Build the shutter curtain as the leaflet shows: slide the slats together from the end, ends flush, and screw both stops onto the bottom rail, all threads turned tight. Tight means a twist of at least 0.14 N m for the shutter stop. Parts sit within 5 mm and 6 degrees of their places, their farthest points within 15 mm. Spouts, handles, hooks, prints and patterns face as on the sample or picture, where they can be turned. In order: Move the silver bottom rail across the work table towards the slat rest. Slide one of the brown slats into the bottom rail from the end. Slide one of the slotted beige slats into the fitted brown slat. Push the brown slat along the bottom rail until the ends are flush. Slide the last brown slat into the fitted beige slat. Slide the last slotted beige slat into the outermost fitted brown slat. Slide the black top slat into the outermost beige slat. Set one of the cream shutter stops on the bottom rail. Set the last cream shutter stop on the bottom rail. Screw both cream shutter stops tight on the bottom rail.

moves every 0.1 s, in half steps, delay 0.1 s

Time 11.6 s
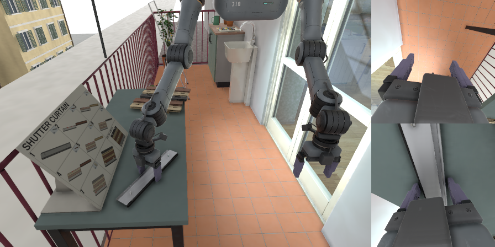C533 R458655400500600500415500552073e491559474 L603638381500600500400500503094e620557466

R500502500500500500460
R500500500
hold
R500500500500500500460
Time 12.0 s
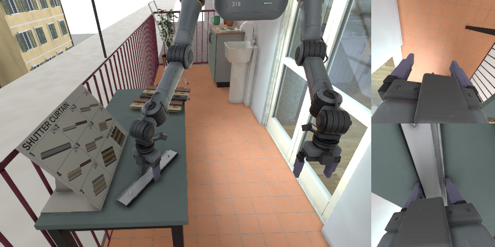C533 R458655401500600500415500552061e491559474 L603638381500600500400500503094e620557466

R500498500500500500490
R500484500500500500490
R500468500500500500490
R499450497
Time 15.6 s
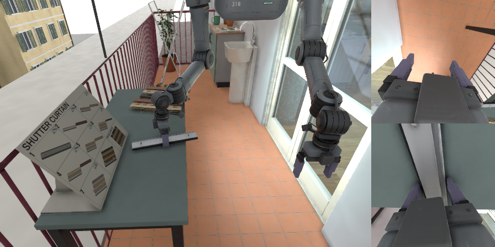C533 R468655456500600500475500597071e518577525 L603639381500600500400500503094e620557466

R499494502
R500482500
R500466500
R500448500
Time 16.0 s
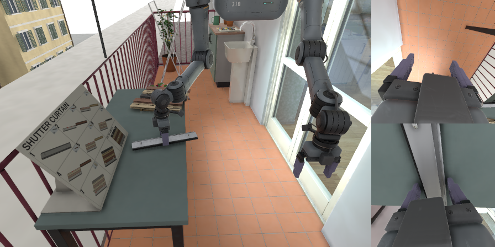C533 R468651456500600500475500597071e517577527 L603639381500600500400500503094e620557466

R500446500
R500460500
R500476500
hold
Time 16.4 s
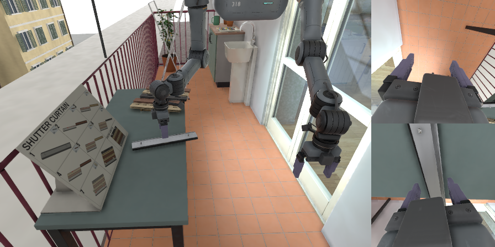C533 R468641456500600500475500597071e512577531 L603639381500600500400500503094e620557466

R500498500
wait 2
B500500498
B499502491
B497504482
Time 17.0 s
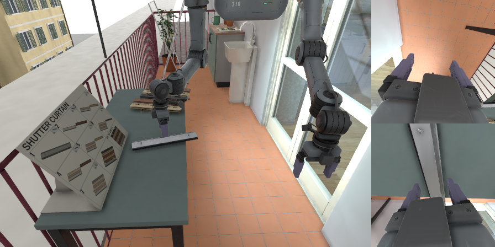C533 R468641457500600500476500597071e513577532 L602639381500600500400500504094e620557466

B496506472
B495508463
B494510455
B492512447
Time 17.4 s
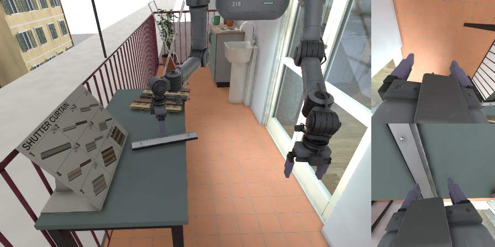C533 R464641468500600500485500599071e516577540 L591639380500600500401500513094e616557463

B491513440
B491514435
B491515430
B490517425
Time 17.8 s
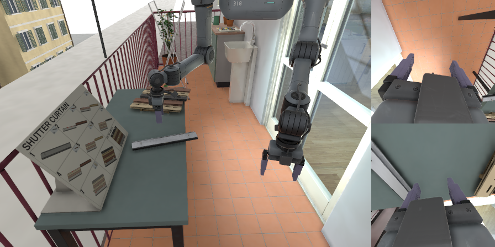C533 R460641493500600500504500600071e526577554 L568639383500600500405500532094e608557459

B490517422
B490517421
B490518420
B489518421
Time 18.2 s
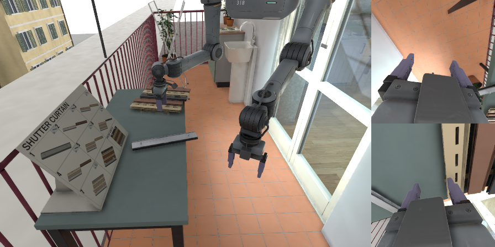C533 R461641525500600500528500596071e540577569 L540639392500600500416500554094e597557456

B489517424
B490516427
B491515430
B492514435
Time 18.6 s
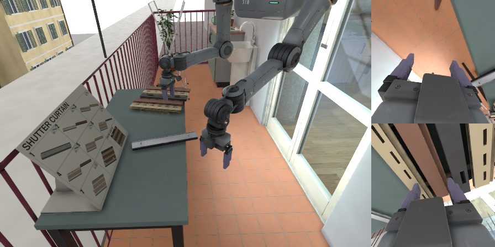C533 R471641554500600500549500587071e557577578 L516639407500600500430500572094e586557456

B492513441
B493511448
B494509456
B495508465
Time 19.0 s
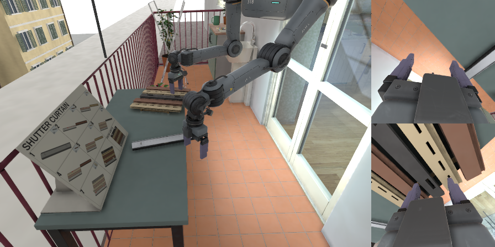C533 R482641574500600500564500577071e570577583 L501639421500600500444500583094e579557457

B496506474
B498504483
B499501492
hold
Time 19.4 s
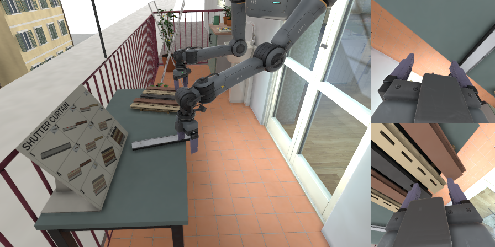C533 R487641582500600500569500572071e575577584 L495639428500600500450500587094e576557458

hold
hold
hold
hold
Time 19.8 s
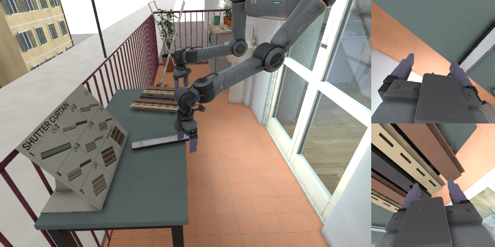C533 R487641582500600500569500572071e574577584 L495639428500600500450500587094e576557458

R499500490500496500490 L511500492
R498500476500488500500 L526498482
R498500455500480500500 L545498468
R495500440500474500500 L560498458
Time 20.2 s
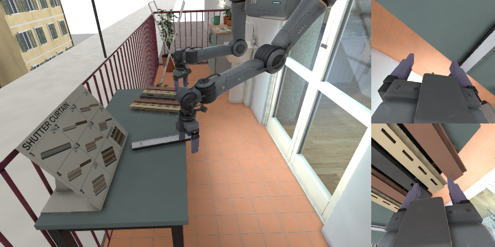C533 R487641578500600500565500576071e574577585 L499638425500600500450500587094e582561458

R492500429500468500500 L575498448
R493500423500464500500 L580496446
R494500421498464499500 L581496445
R493500423498466499500 L582498443
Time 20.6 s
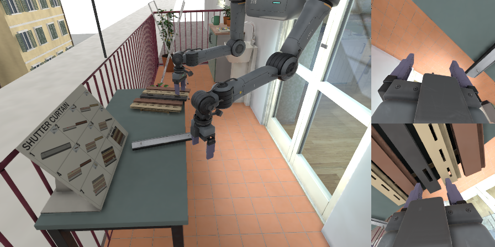C533 R485641562500600501544499590061e569578584 L515638414500600500450500587094e595569457

R492504429500468500500 L581498442
R494510442499472502500 L581496442
R495520463497482501500 L581496445
R498526483 L583498446
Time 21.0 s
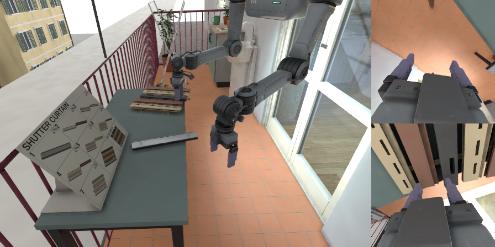C533 R484643548500600500522500597061e565578581 L533637401500600500450500587094e605572457

R500518496500498500500 L577498449
L567498455
L548498467
L531498478
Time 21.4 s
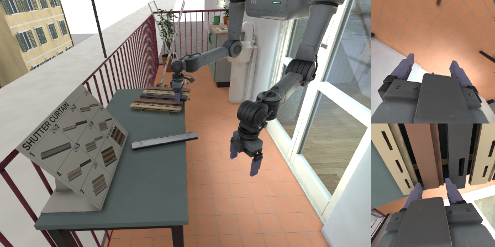C533 R484646547500600500520500598061e565578580 L549636391500600500450500587094e611573456

L513500489
hold
L500500500
hold
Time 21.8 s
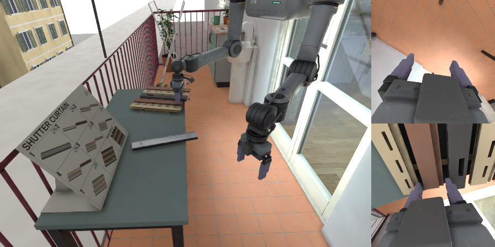C533 R484646547500600500520500598061e565578580 L552636389500600500450500587094e612573456

hold
hold
hold
R501502498
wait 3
R500508500
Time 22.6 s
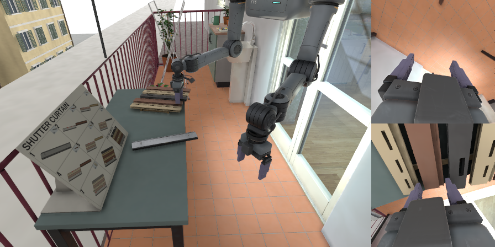C533 R484646547500600500520500598061e565578580 L552636389500600500450500587094e612573456

R500516500
R500520500
R499518502
R500516500
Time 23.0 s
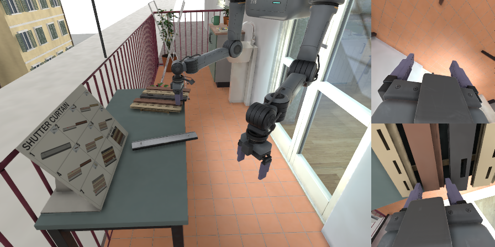C533 R484650547500600500521500598061e565578578 L552636389500600500450500587094e612573456

R500514500
R500510500
hold
hold
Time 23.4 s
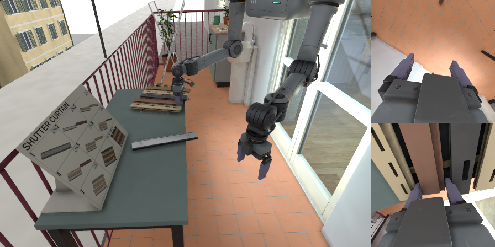C533 R484652547500600500521500598061e565577577 L552636389500600500450500587094e612573456

hold
R500498500500500500460
R500500500500500500460
R500500500500500500460
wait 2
